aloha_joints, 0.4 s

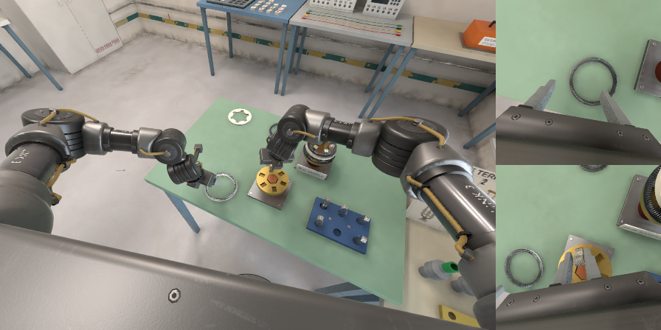R joints 74 3 -97 76 -65 -31 -37, 581 6 131, 35 10 -93, 26 -96 0, 21. L joints 67 41 -101 113 -57 -48 -41, 485 249 95, 41 -1 -91, -18 -98 -7, 84. Torso joints 922. Base. Camera 121 14 757, 56 11 -82, 19 -98 0
[1.166, 0.722, -1.766, 1.967, -1.002, -0.838, -0.721, 0.76, 1.299, 0.047, -1.699, 1.328, -1.141, -0.535, -0.646, 0.19, 0.922, 0.000, 0.000, 0.000]

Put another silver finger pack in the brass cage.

[1.166, 0.720, -1.766, 1.966, -1.003, -0.839, -0.721, 0.76, 1.364, 0.098, -1.673, 1.451, -1.258, -0.498, -0.491, 0.22, 0.923, 0.000, 0.000, 0.000]
